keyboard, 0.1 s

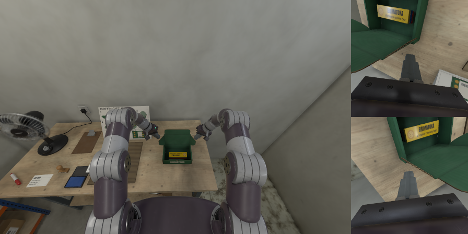R 154 714 528, -43 90 9, -90 -43 3, 0. L -131 713 533, 44 90 8, -90 44 4, 0. Base. Camera 880, 0 69 72, 100 0 0

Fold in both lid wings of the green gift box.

-
